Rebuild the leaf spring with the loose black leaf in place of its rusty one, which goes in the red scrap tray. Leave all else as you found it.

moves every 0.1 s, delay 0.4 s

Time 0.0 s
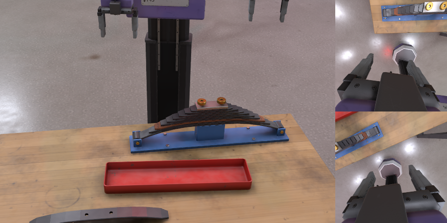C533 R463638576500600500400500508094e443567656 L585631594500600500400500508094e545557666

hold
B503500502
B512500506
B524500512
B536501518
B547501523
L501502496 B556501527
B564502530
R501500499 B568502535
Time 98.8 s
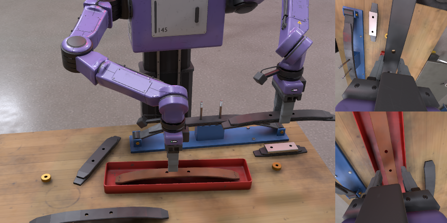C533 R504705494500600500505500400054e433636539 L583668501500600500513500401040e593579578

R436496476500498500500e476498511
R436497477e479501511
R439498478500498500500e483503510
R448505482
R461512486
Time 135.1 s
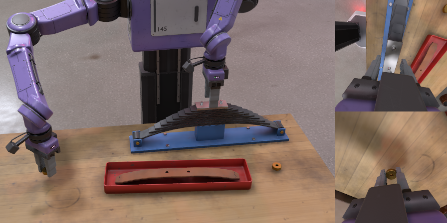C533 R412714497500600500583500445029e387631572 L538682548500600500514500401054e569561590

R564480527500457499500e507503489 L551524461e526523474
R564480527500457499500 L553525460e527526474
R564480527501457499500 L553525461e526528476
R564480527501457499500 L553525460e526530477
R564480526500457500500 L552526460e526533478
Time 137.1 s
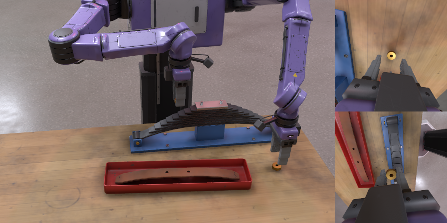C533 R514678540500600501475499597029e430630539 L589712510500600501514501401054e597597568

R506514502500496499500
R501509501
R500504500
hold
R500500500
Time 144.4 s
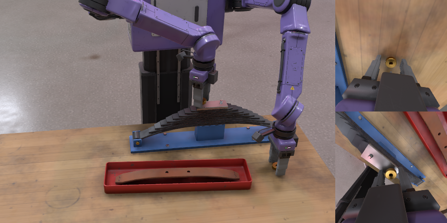C533 R530684547500600501459501409039e453595541 L589722510500600501514501401054e596604565

R500500500500426499500e494527495
R500499500500427500500e496525496
R500500501499427500500e494529496
R500500500499427500500
R500500500500426499500e495527498
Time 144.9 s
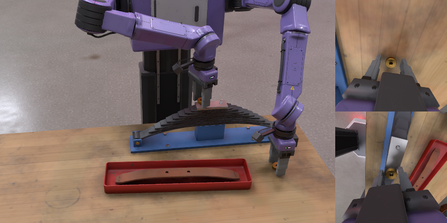C533 R530684547500600501559500420039e449607537 L589722510500600501514501401054e596604565

R500500500500426499500
R500500500500426499500e497526500
R500500501500426499500
R500500500499427500500e498526501
R500499500499431500500
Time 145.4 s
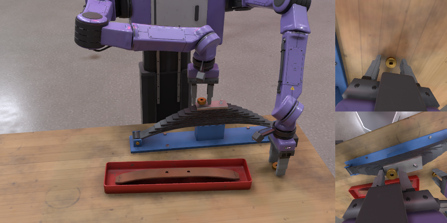C533 R530684547500600500599500512039e447618536 L589722510500600501514501401054e596604565

R500500500499450500500
R500500500500472500500
hold
hold
hold
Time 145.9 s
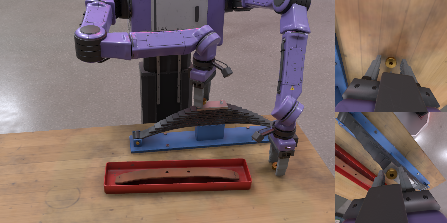C533 R530684547500600500539500592039e447628536 L589722509500600501514501401054e596604565

hold
R500500501500501500461
hold
hold
hold
R500500500500512500500e499500500
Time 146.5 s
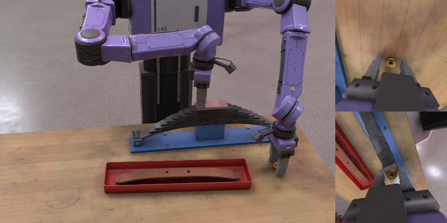C533 R530684547500600500515500599039e447630536 L589722510500600501514501401054e596604565

R500500500500535500500
R500500500500557500500e501485499
R500500500500569500500
R500500500500573501500e501477499 Le499500500
R499500499500574501500
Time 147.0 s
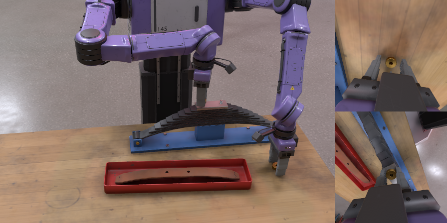C533 R530684547500600501522499598028e447629536 L589722510500600501514501401054e596604565

R499500499501574501500e501476500
R499500499500574501500 Le502500501
R499500499500574501500
R499500499500574501500
R498500499500574501500e505471504
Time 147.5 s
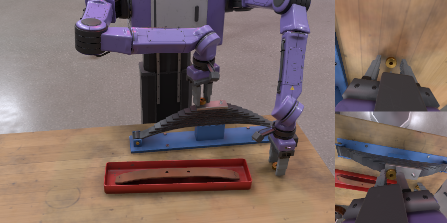C533 R530684547500600501593499537028e447621536 L589722510500600501514501401054e595604565

R498500499500574501500
R498500499500574501500e506475505
R498500499500574501500
R498500500501574501500e509472508
R497500500501574501500e510472509
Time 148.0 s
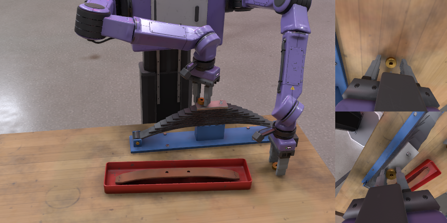C533 R530684547501600501577500437028e449610536 L589722510500600501514501401054e596605565

R498500500501574501500
R499500500501574501500e512471512
R499500500501574501500e514470514
R499500500501574501500e514472515
R499500500501574501500
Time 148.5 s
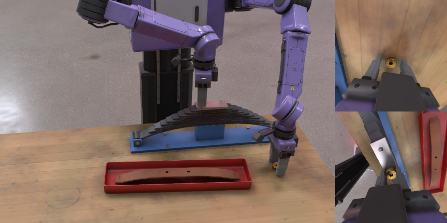C533 R530684547501600500482501402027e452599539 L589722510500600501514501401054e596605565

R499500500501574501500e517473518
R499500500501574501500
R498500500501574501500e519474521
R498500500501573501500
R498500500501573501500e522476525
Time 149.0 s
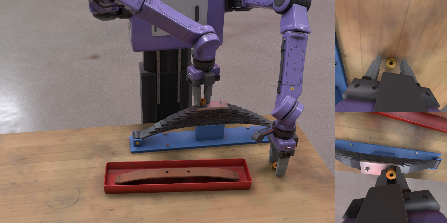C533 R530684547501600500406501467027e457587545 L589722510500600501514501401054e596605565

R498500500500561501500
R498500500500539501500
hold
hold
hold
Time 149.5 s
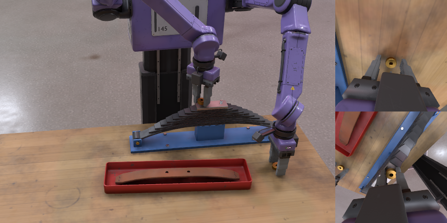C533 R530684547501600501425500566027e466576554 L589722510500600501514501401054e596604565

hold
R498500500500499501512
hold
hold
hold
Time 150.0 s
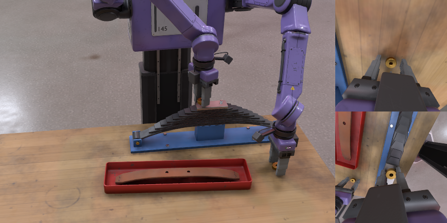C533 R530684547501600500443500582027e469572559 L589722510500600501514501401054e596604565

R501500501500487500500e495506493
R500500501500465500500
R500500500500444500500e480520477
R499500500500432500500
R500500499500428500500e477527474
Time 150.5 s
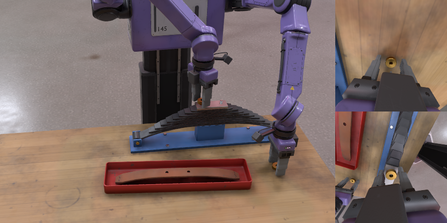C533 R530684547500600500442500582039e469572559 L589722510500600501514501401054e596604565

R500500500500427499500
R500500500500427499500e480530477
R500500500500427500500
R500500500500427500500e484531482
R500500500500426500500
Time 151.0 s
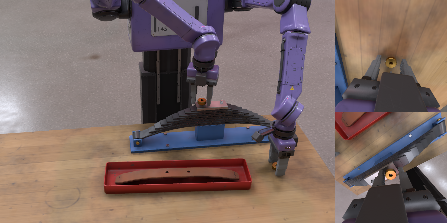C533 R530684547500600501401500514039e462579551 L589722509500600501514501401054e596605565

R500500500500426499500e484532485
R500500500500426499500
R500500500500427499500e489530489
R500500500499427500500
R500500500499427499500e491529492
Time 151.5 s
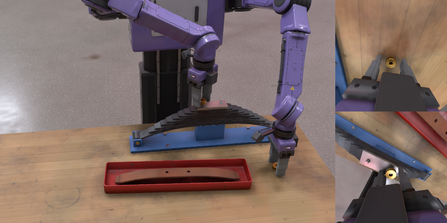C533 R530684547500600501439501420039e455592542 L589722510500600501514501401054e596605565

R500500500499426499500
R500500501500426500500e493529494
R500500500500426500500
R500500500500427500500e496528496
R500500500500427499500
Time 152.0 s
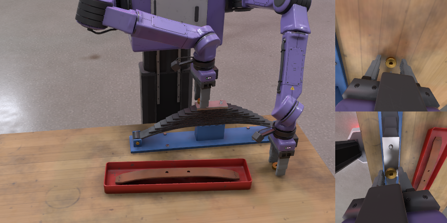C533 R530684547500600501539500408039e450603538 L589722510500600501514501401054e596605565

R500500500500427499500e496527498
R499501500500426499500
R500500501499426499500e497528499 Le500501500
R500499500499426499500
R500500501499427499500e499526501
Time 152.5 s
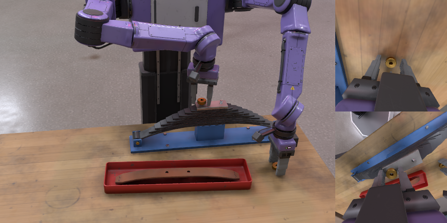C533 R530684547500600501599500489039e448614536 L589722510500600501514501401054e596604565

R500501500500427500500e500527502
R500501500500439500500
R500501500500461500500
R500500500
hold
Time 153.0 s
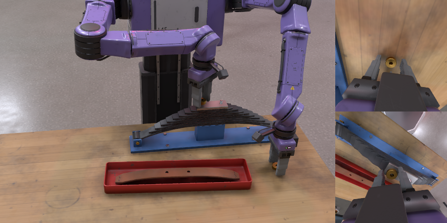C533 R530684547500600500558499581039e446625536 L589722510500600501514501401054e596605565

hold
hold
R500500500500500500461
hold
hold
hold
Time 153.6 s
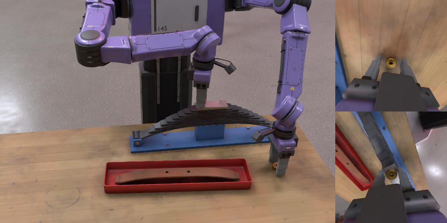C533 R530684547500600501517499598039e446631536 L589722510500600501514501401054e596604565

R500500500500513500500
R500500500500535500500e501490499
R500500500500557500500
R500500500500569501500e500477498
R500500499500573501500
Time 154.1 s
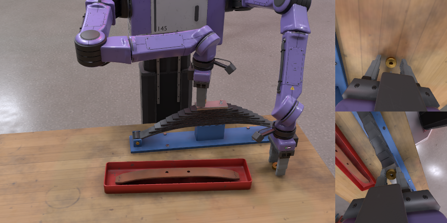C533 R530684547500600501517499598027e446631536 L589722510500600501514501401054e596604565

R500500499500574501500e501476499
R499500499500574501500
R499500499501574501500e502475501
R499500499501574501500e504474502
R498500499501574501500
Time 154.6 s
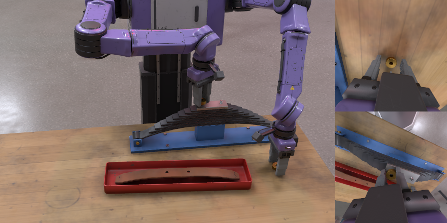C533 R530684547501600500584499554027e447624536 L589722510500600501514501401054e596605565

R498500499501574501500e506473504
R498500499501573501500e506474504
R498500499501573501500
R497500499501573501500e508474506
R497500500501574501500
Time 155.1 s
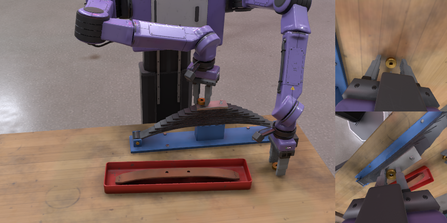C533 R530684547501600500588499453027e448613536 L589722510500600501514501401054e596605565

R497500500501574501500e509473509
R497500500501574501500
R497500500502574501500e511473511
R497500501502574501500e513473512
R497500501502574501500
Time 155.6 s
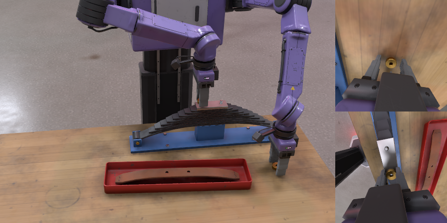C533 R531685547501600500503500400027e451602538 L589722510500600501514501401054e596605565

R497500501502574501500e515472516
R497500502502574501500
R498500502501574501500e517474519
R498500502501573501500
R498500502501573501500e520475523
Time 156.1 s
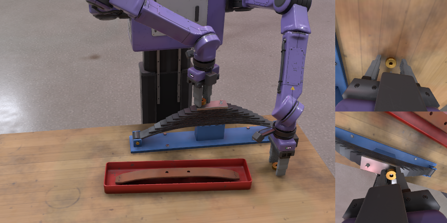C533 R530685547501600500414501448027e456590543 L589722510500600501514501401054e596604565

R498500502501573501500
R499500501501561501500e519481522
R499500501501539501500
hold
hold
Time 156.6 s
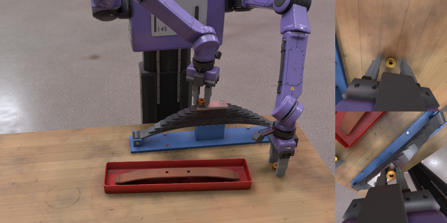C533 R530685547501600500413501549027e463578552 L589722509500600501514501401054e596605565

hold
hold
hold
hold
R499501501
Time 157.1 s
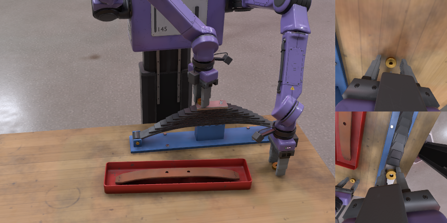C533 R530685547501600500442500582027e468573558 L589722510500600501514501401054e596605565

hold
hold
R499501501500500501512
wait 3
R500499500501496500500
R500499500501476500500
R500499500500454500500e483516480
R500500500500436499500
R499501500500429499500
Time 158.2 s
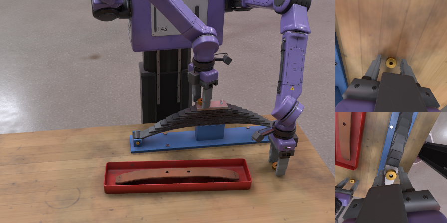C533 R530685547500600500442500582039e469573558 L589722510500600501514501401054e596605565

R499501499500427499500e479528476
R500500500500426500500
R500500500500426500500e481531479
R500500500500427500500
R500500500500427499500e483531483
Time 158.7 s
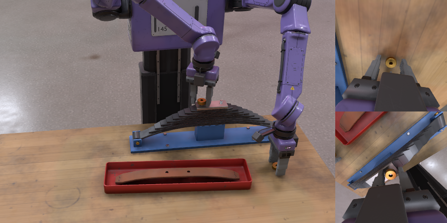C533 R530685547500600501403500524039e463579551 L589722510500600501514501401054e596604565

R500500500500427499500
R500500500500426499500e487530487
R500500500499426499500e489530489
R500500500499427499500
R500500500499427500500e491528492
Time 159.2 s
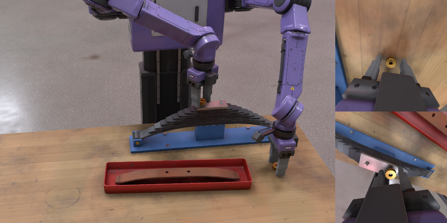C533 R530685547500600501432501427039e455591543 L589722510500600501514501401054e596604565

R499500500500427500500
R500500500500426500500e494528494
R500500500500426500500e494527495
R500500500500426499500
R500501500499427499500e495527497
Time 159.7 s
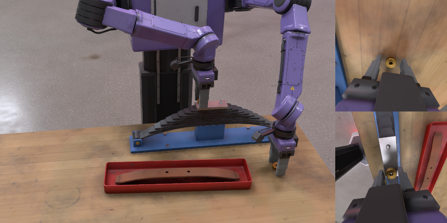C533 R530685547500600500530500405039e450603538 L589722510500600501514501401054e596605565

R500500500500427499500
R500500501500427499500e495528498
R500500500500426499500
R500500500499426499500e496527500
R500501500499426499500
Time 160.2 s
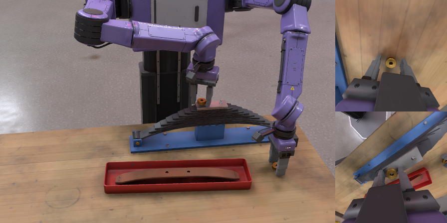C533 R530685547500600501598500480039e448614536 L589722510500600501514501401054e596604565

R500500501499427500500e498525501
R500500500500431500500
R500500500500450500500
R500500500
hold
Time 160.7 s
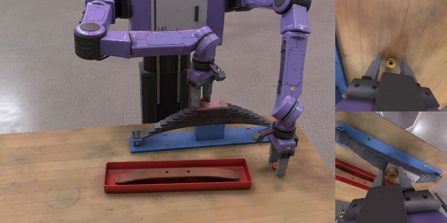C533 R530685547501600501566499575039e446625536 L589722510500600501514501401054e596605565

R500500500500498500500
R500500500
hold
hold
R500500500500500500461
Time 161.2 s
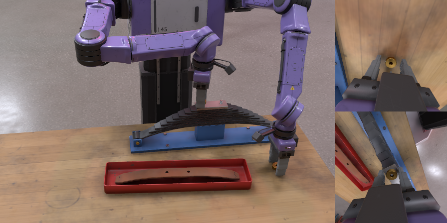C533 R530685547500600501517499599039e446630536 L589722510500600501514501401054e596605565

hold
hold
hold
R500500500499513500500e500499500
R500500500499536500500
R500500500500557500500e501485499
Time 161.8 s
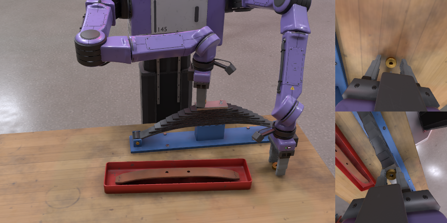C533 R530685547500600501516499599027e446630536 L589722510500600501514501401054e596605565

R500500499500569501500
R500500499500573501500e501476498
R499500499500574501500e501476499
R499500499500574501500
R499500498500574501500e504473501
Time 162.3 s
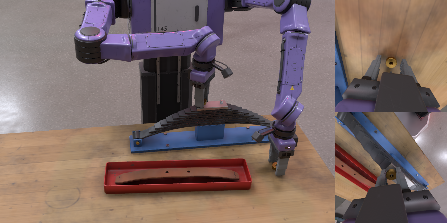C533 R530685547501600501554499584027e446628536 L589722510500600501514501401054e596605565

R498500498501574501500e506472502
R498500498501574501500e506473503
R498500498501574501500e504475503
R497500498501574501500
R497500499501574501500e507473505
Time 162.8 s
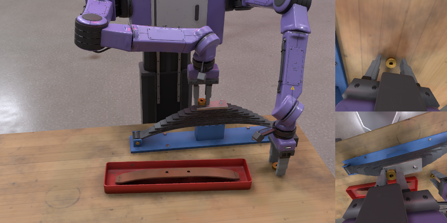C533 R530685548501600500600499494027e447618536 L589722510500600501514501401054e596604565

R497500499501574502500e508472506
R497500499501574502500
R496500499501574502500e510473508
R496500500501574501500e510472510
R496500500501574501500e511472511
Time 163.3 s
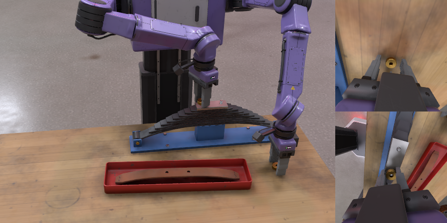C533 R531685547501600500544499410027e449607537 L589722510500600501514501401054e596604565

R496500501502574501500e513471513
R496500501502574501500e514471514
R497500501502574501500e515471516
R497500501502574501500e516472517
R497500502501574501500
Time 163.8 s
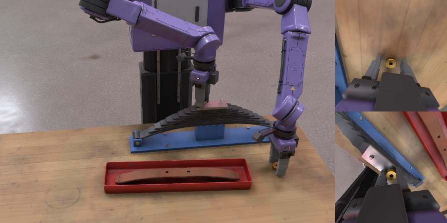C533 R531685547501600499443500418027e453596541 L589722510500600501514501401054e596605565

R497500502501574501500e519472521
R498500502501574501500
R498500502501574501500e522475526
R498500501501561501500
R499500501501539501500
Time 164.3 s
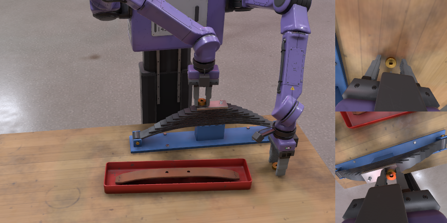C533 R530685547501600500400501509027e460584547 L589722510500600501514501401054e596605565

hold
hold
hold
hold
R499500501500500501512
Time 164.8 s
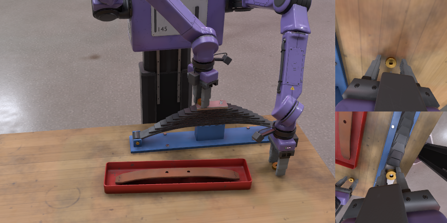C533 R530685547501600500442500581027e468574557 L589722510500600501514501401054e596605565

hold
hold
hold
R500500500501487500500
R500499500501463500500
R500499500500441499500e482518479
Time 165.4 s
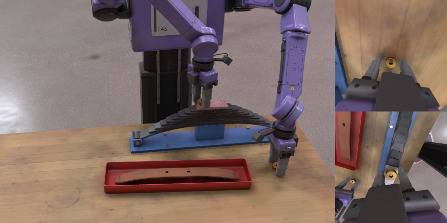C533 R530685547500600500443500582039e469573558 L589722510500600501514501401054e596605565

R500499500500429499500
R500500500500425499500e478527474
R500500500500424500500e479530475
R500500500500424500500
R500500500499424499500e482532480
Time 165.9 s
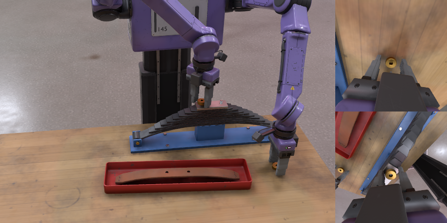C533 R530685547500600501414500552039e466576554 L589722510500600501514501401054e596605565

R500500500500424499500
R500500500500424499500e484531484
R500500500500425500500e488529487
R500500500499425500500e488531488
R500500500499424499500
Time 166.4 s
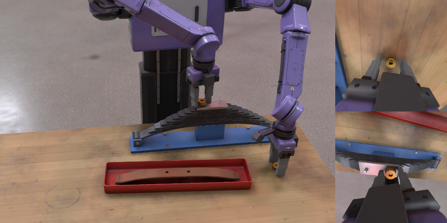C533 R530685547500600501415501448039e457587545 L589722510500600501514501401054e596605565

R500500500500424499500e490530491
R500500500500424499500
R500500500500424500500e492530493
R500500500499424500500
R500500501499424500500e495528496
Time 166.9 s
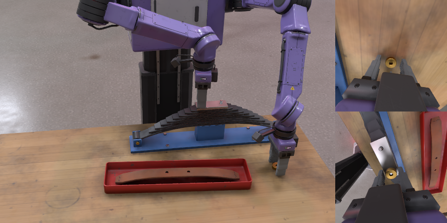C533 R530685547500600500506500400039e452600539 L589722510500600501514501401054e596605565

R500500500499437499500
R500500501500461500500
R500500500500483500500
hold
hold
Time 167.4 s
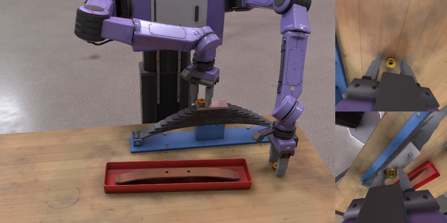C533 R530685547500600500591500459039e448611536 L589722510500600501514501401054e596604565

hold
R500500500500500500461
hold
hold
hold
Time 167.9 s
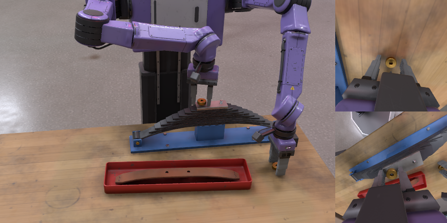C533 R530685547500600500598500483039e448615536 L589722510500600501514501401054e596605565

R499500500500504500500
R499500500500524500500e499495500
R499500500500546500500
R499500500500564500500e504478503
R499500500500571501500
R499500500501574501500e506474505
